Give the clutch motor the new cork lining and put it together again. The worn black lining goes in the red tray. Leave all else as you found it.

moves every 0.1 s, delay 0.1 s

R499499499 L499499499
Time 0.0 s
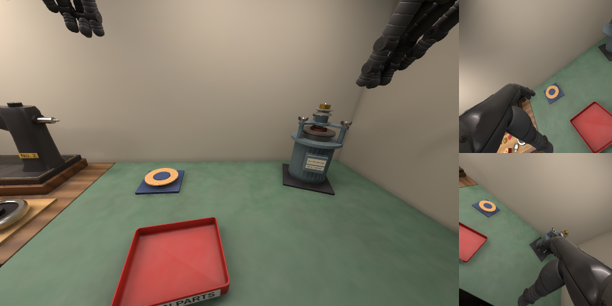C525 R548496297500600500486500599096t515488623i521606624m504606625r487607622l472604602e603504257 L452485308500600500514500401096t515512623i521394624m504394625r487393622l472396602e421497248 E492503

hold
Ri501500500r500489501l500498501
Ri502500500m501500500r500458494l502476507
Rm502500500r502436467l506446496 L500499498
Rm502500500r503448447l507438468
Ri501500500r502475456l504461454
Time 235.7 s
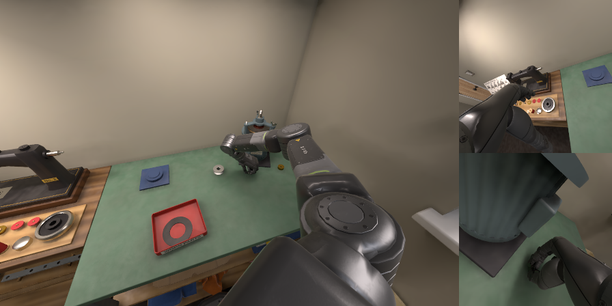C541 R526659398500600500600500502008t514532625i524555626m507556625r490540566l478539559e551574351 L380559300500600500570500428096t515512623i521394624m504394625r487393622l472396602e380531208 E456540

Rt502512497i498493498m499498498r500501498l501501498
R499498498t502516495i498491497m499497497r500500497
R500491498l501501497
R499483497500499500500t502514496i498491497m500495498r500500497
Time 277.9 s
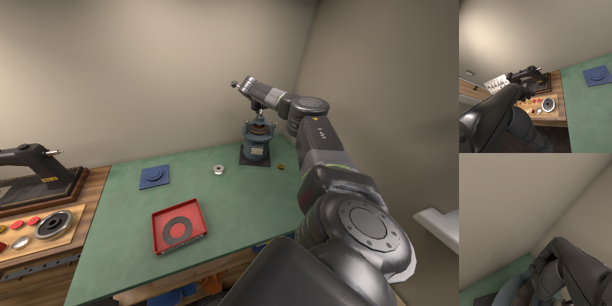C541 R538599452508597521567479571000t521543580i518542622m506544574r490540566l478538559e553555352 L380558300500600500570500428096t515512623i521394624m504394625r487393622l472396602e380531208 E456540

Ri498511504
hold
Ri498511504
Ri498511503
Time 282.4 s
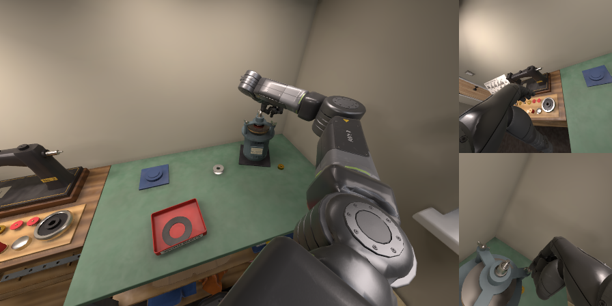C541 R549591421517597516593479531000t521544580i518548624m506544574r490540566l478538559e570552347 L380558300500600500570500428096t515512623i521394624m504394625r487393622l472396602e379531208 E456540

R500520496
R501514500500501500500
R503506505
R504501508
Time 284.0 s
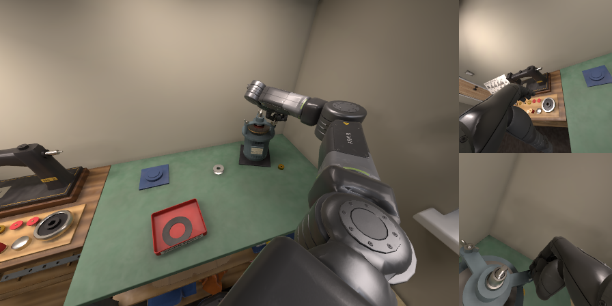C541 R556599422517597515594479528000t521544580i517547624m506544574r490540566l478538559e572555345 L380558300500600500570500428096t515512623i521394624m504394625r487393622l472396602e380531207 E456540

R497498487
R495498488
R493499489
R492499492i499500500
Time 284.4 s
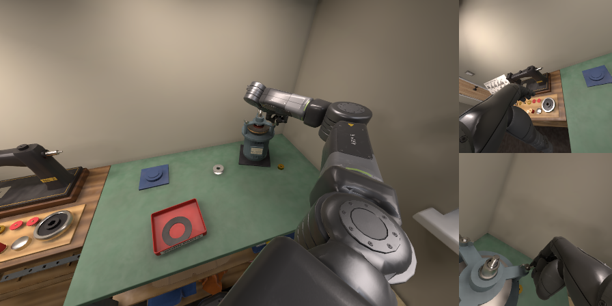C541 R555599418517597515594479528000t521544580i517553626m506544574r490540566l478538559e575555344 L380558300500600500570500428096t515512623i521394624m504394625r487393622l472396602e379531207 E456540

R491499495i500499500
R491498498
R491498500i501496499
R493498503i501494498
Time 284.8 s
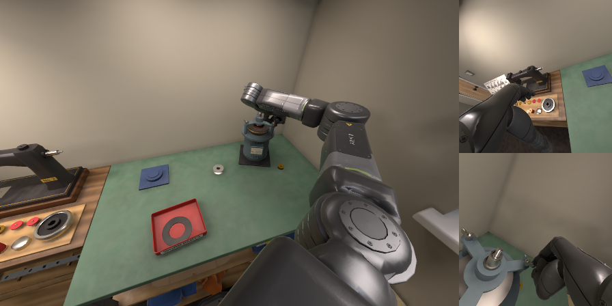C541 R552599417517597515594479528000t521544580i516555627m506544574r490540566l478538559e574555345 L380558300500600500570500428096t515512623i521394624m504394625r487393622l472396602e379531207 E456540

R494498506i501493498
R496498509500500500500i501493498
R497498512i501493497
R500499515i500496499
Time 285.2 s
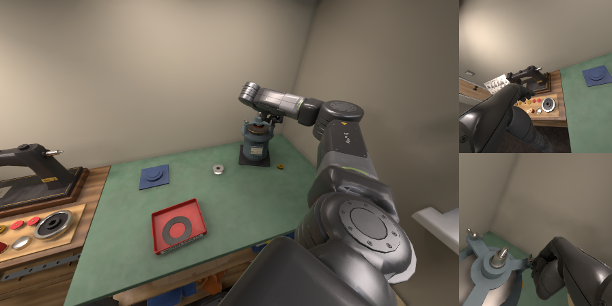C541 R551599419518597513594479527000t521544580i517548625m506544574r490540566l478538559e571555347 L380558300500600500570500428096t515512623i521394624m504394625r487393622l472396602e379531209 E456540

R501499518i500498499
R504500515i499503501
R507500510i499504502
R509499505i499506502
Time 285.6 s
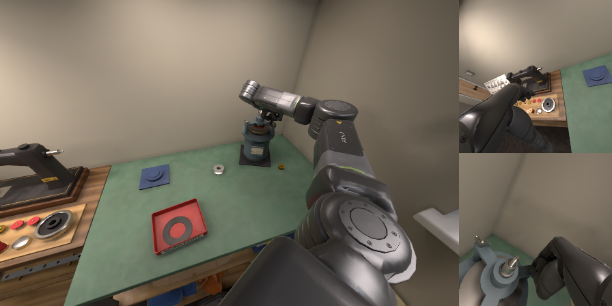C541 R552599424517597514594479528000t521544580i518542622m506544574r490540566l478538559e569555347 L380558300500600500570500428096t515512623i521394624m504394625r487393622l472396602e380531207 E456540

R510498502i499506502
R510498498i499505502
R509498496i499506502
R507498494i499505502
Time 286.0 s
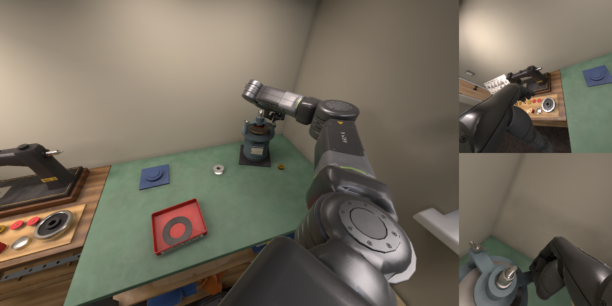C541 R555599425517597514594479528000t521544580i518546624m506544574r490540566l478538559e569555347 L380558300500600500570500428096t515512623i521394624m504394625r487393622l472396602e380531208 E456540

R505498491
R503498489
R501498487
R499498487
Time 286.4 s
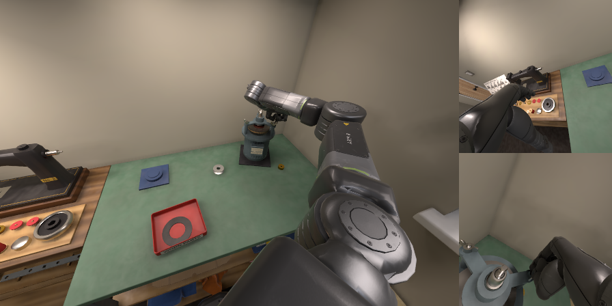C542 R557599422518597515594479527000t521544580i517547624m506544574r490540566l478538559e572555345 L380558300500600500570500428096t515512623i521394624m504394625r487393622l472396602e380531207 E456540

R496499487
R495499488
R492499490
R491498493i500499500
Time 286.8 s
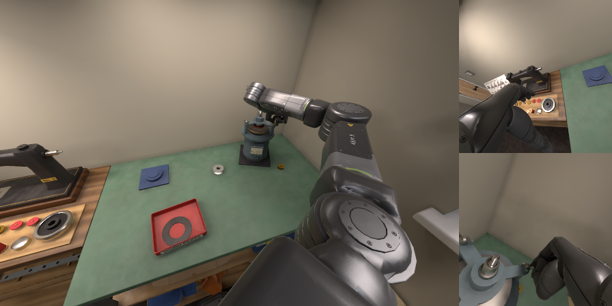C541 R555599418518597515594479527000t521544580i517551625m506544574r490540566l478538559e574555344 L380558300500600500570500428096t515512623i521394624m504394625r487393622l472396602e379531207 E456540

R490498495
R491498498i500497499e495497503
R492498501i500497499e493496504
R494498504
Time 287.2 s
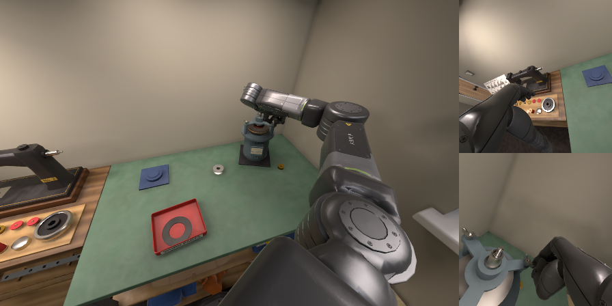C541 R552599417518597514594479527000t521544580i516553626m506544574r490540566l478538559e573555345 L380558300500600500570500428096t515512623i521394624m504394625r487393622l472396602e379531207 E456540

R495498507
R496498509i501496499
R498498513i501495499
R500499516i501495498
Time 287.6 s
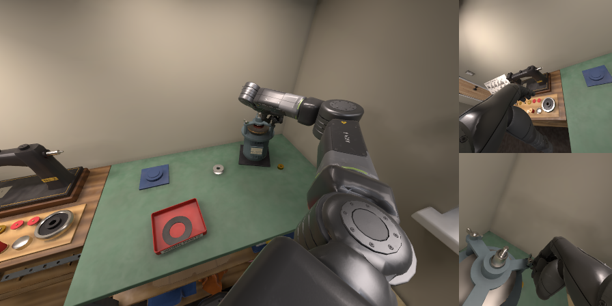C541 R551599419518597513594479527000t521544580i517549625m506544574r490540566l478538559e571554348 L380558300500600500570500428096t515512623i521394624m504394625r487393622l472396602e379531209 E456540

R501499519
R503499520i500499500
R507501513
R509499506i499502501
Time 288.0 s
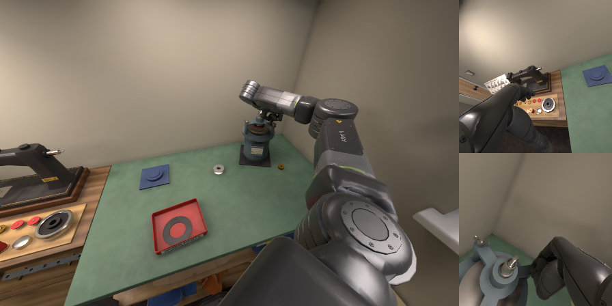C541 R552599424517597514594479528000t521544580i518541622m506544574r490540566l478538559e568554347 L380558300500600500570500428096t515512623i521394624m504394625r487393622l472396602e380531208 E456540

R509498500i499503501
R507497497i499504502
Ri499505502
Ri499506502
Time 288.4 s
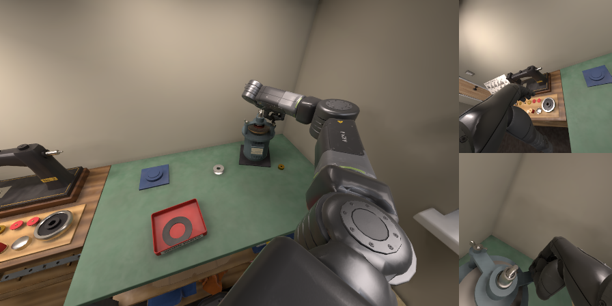C541 R554599425517597514594479528000t521544580i518543623m506544574r490540566l478538559e569554347 L380558300500600500570500428096t515512623i521394624m504394625r487393622l472396602e380531207 E456540

Ri499505502
Ri499505502
Ri499505502
R503498496i499506502
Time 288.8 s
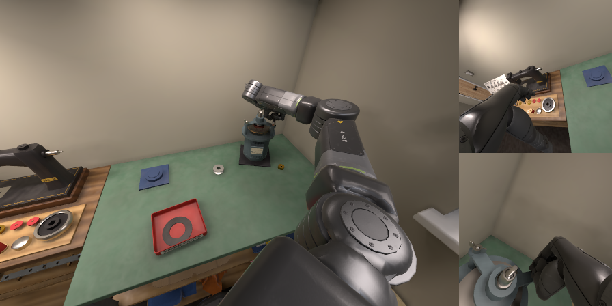C541 R554599425518597514594479528000t521544580i518546624m506544574r490540566l478538559e569554347 L380558300500600500570500428096t515512623i521394624m504394625r487393622l472396602e380531207 E456540

R506499494i499506502
R507499491
R505499489
R502498488
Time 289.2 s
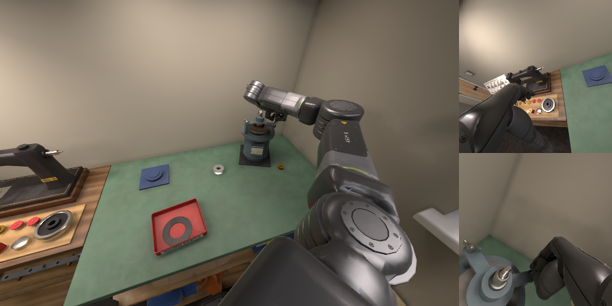C541 R556599423518597515594479528000t521544580i517550625m506544574r490540566l478538559e571554346 L380558300500600500570500428096t515512623i521394624m504394625r487393622l472396602e380531207 E456540

R500498488
R497498488
R495498488
R494498489i500499499
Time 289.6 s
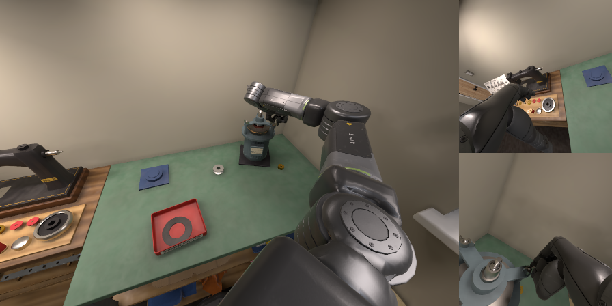C541 R556599419518597515594479528000t521544580i516553626m506544574r490540566l478538559e574554345 L380558300500600500570500428096t515512623i521394624m504394625r487393622l472396602e379531207 E456540

R492498491i500498499
R491499494i501494498
R491499497
R492499501i501493498
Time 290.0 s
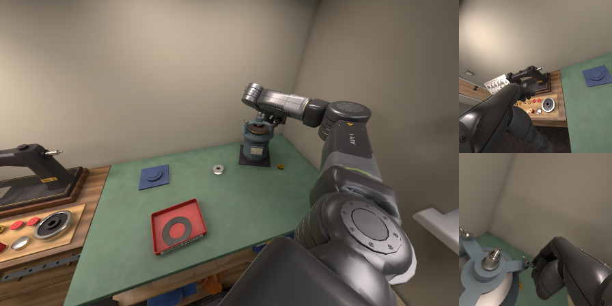C541 R553599417518597514594479527000t521544580i516554626m506544574r490540566l478538559e574555345 L380558300500600500570500428096t515512623i521394624m504394625r487393622l472396602e379531207 E456540

R493498503i501493498
R494498506
R495498508i501494498
R497499511i501495498
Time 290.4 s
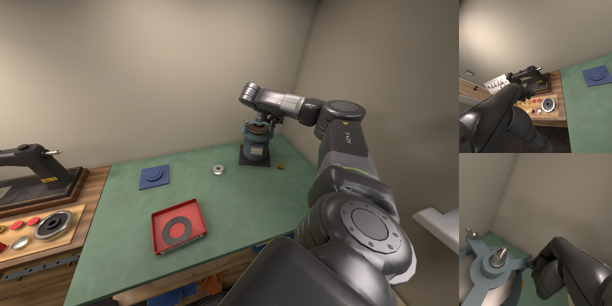C541 R551599418518597514594479527000t521544580i517549625m506544574r490540566l478538559e572555346 L380558300500600500570500428096t515512623i521394624m504394625r487393622l472396602e379531208 E456540

R500499514
R503499514
R505499511i500502501
R506499507i499503501
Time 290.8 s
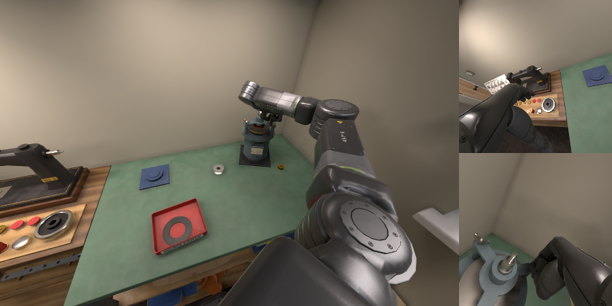C541 R551599423517597514594479528000t521544580i518543622m506544574r490540566l478538559e569554347 L380558300500600500570500428096t515512623i521394624m504394625r487393622l472396602e380531208 E456540

R507499503
R508499500i499505502
R508499500
R507499500i499506502
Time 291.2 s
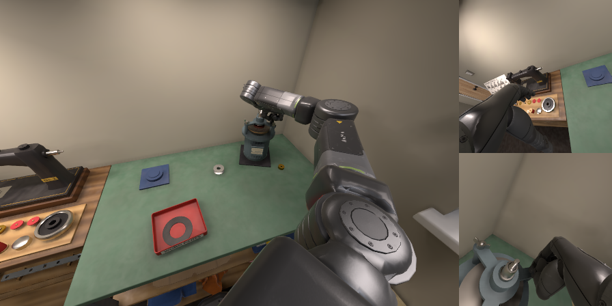C541 R552599425517597515594479528000t521544580i519540621m506544574r490540566l478538559e569554348 L380558300500600500570500428096t515512623i521394624m504394625r487393622l472396602e380531208 E456540

R507499499
hold
hold
Ri498508504
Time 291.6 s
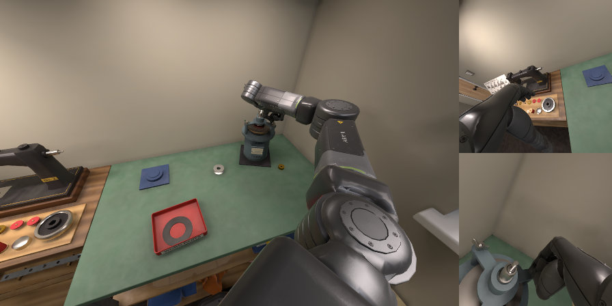C541 R553599425517597515594479528000t521544580i519538619m506544574r490540566l478538559e569554347 L381558300500600500570500428096t515512623i521394624m504394625r487393622l472396602e380531208 E456540

Ri498507504
hold
Ri499506503
Ri499507503
R501499497
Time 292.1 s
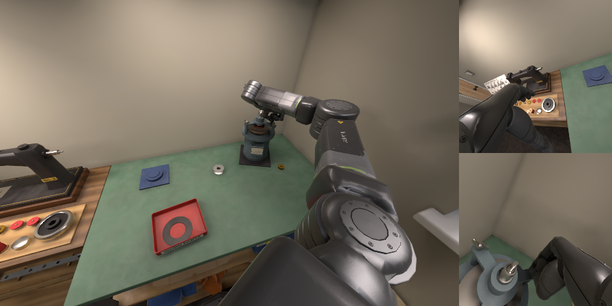C541 R553599425517597515594479528000t521544580i519538620m506544574r490540566l478538559e569554347 L381558300500600500570500428096t515512623i521394624m504394625r487393622l472396602e380531208 E456540

R492499493i498508503
R488495491i498508503
R491486493
R496478495i499504502
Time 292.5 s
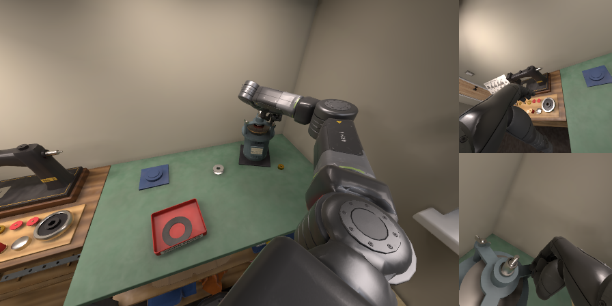C542 R550599423517597515594479528000t521544580i517547624m506544574r490540566l478538559e568554347 L380558300500600500570500428096t515512623i521394624m504394625r487393622l472396602e380531207 E456540

R497475494500498500500i500501501
R495480490499495500500
R489489483498491500500
R482498476498487500500
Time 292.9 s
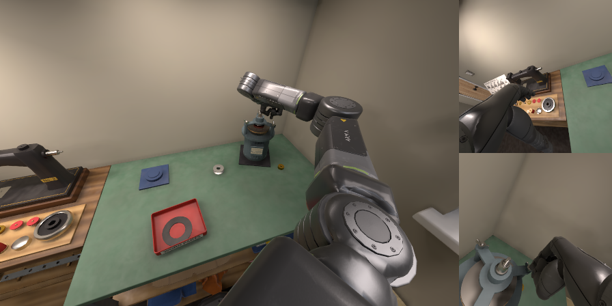C541 R548591420517598514592479532000t521544580i517548625m506544574r490540566l478538559e569552347 L380558300500600500570500428096t515512623i521394624m504394625r487393622l472396602e380531207 E456540

R475506471497483501500
R470511469497481501500
R467515470497480501500
R465518474497481500500
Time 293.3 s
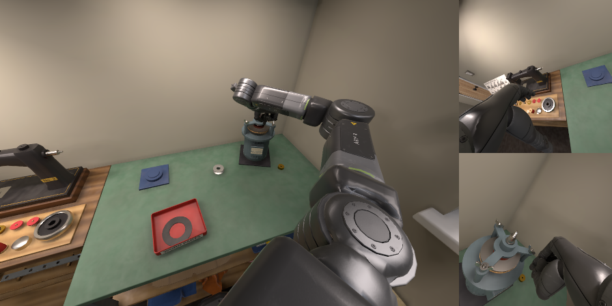C541 R538594410513598515583481553000t521544580i517548625m506544574r490540566l478538559e575553344 L380558300500600500570500428096t515512623i521394624m504394625r487393622l472396602e379531208 E456540

R465521478496481500500
R464523481496480501500
R464524485496480501500e494500504
R463525488496481501500
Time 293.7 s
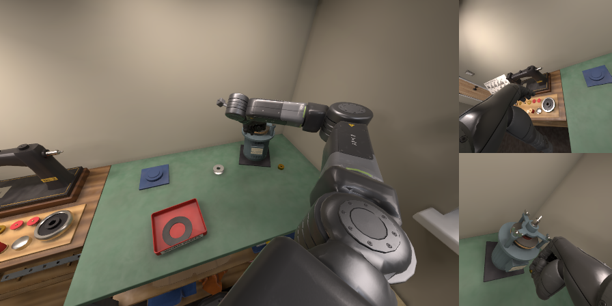C541 R524603402509599513565485574000t521544580i517548625m506544574r490540566l478538559e575555344 L380558300500600500570500428096t515512623i521394624m504394625r487393622l472396602e380531208 E456540

R463525491497481501500
R464528493497480501500
R465529496497480501500
R466530498497480501500
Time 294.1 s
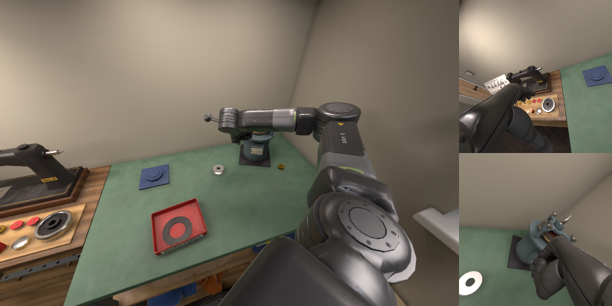C541 R509614399505599510543489589000t521544580i517548625m506544574r490540566l478538559e571556347 L380558300500600500570500428096t515512623i521394624m504394625r487393622l472396602e380531208 E456540

R467531500497480501500
R469532502497480501500
R471534504497481500500
R473535505497481501500
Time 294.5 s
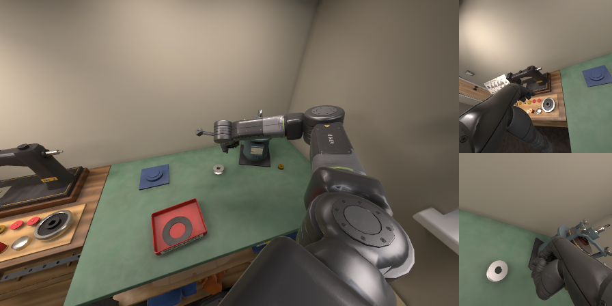C541 R496627399502600506517494598000t521544580i517548625m506544574r490540566l478538559e565559349 L380558300500600500570500428096t515512623i521394624m504394625r487393622l472396602e380531208 E456540

R476537506497480501500
R481537506497481501500
R487535505498483501500
R493529503498487501500
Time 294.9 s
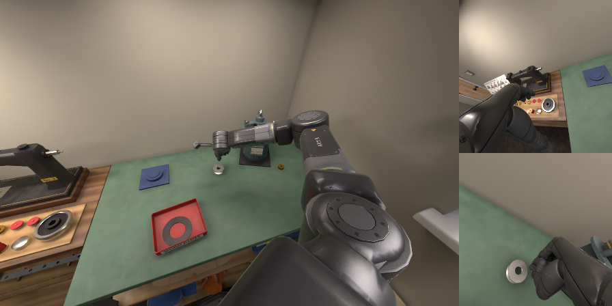C541 R487642401501600502491498600000t521544580i517548625m506544574r490540566l478538559e559564350 L380558300500600500570500428096t515512623i521394624m504394625r487393622l472396602e380531208 E456540

R497520502499491501500
R499511500500495500500
R500504499
R500500499500499500500
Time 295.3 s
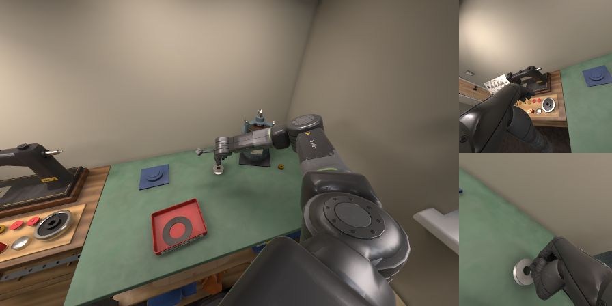C541 R485650402500600500480500598000t521544580i517548625m506544574r490540566l478538559e557567350 L380558300500600500570500428096t515512623i521394624m504394625r487393622l472396602e380531208 E456540

hold
hold
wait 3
R500498500
hold
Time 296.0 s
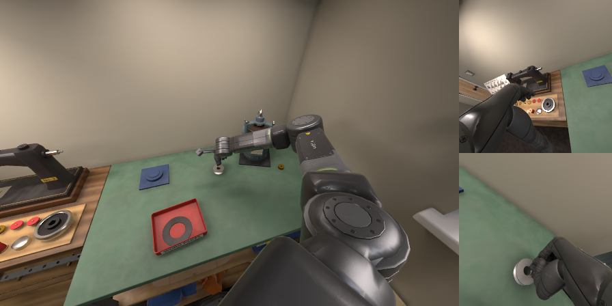C541 R485651402500600500480500598000t521544580i517548625m506544574r490540566l478538559e557567351 L380558300500600500570500428096t515512623i521394624m504394625r487393622l472396602e380531208 E456540

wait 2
Rt500500501i499503500
Rt499499515i499516504m500500510
Rt497484537i500534505m499509530
Rt495456542i502549501m499536546l501501500
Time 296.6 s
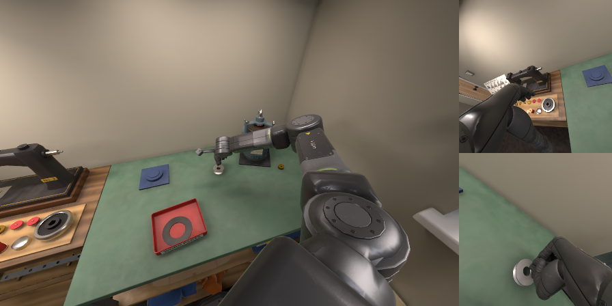C541 R485650403500600500480500598000t521544583i517550625m506543576r490540566l478538559e557567351 L380558300500600500570500428096t515512623i521394624m504394625r487393622l472396602e380531208 E456540

Rt495450528i504544496m500561539
Rt497460509i505528495m501548520
Rt499479498i504512497m501531504
Ri504503499m501511500
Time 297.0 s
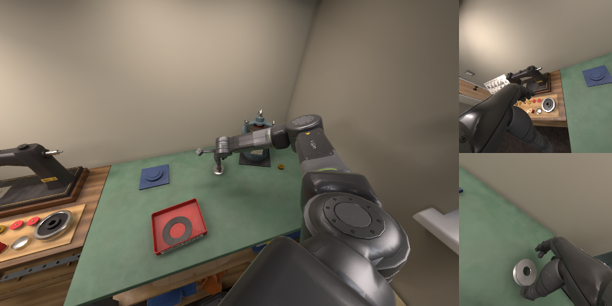C541 R485650403500600500480500598087t515497625i520603625m505595626r490540566l478539559e557567351 L380558300500600500570500428096t515512623i521394624m504394625r487393622l472396602e380531208 E456540

Ri502500500
hold
hold
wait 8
R500502498t500510501i500492501m500496499
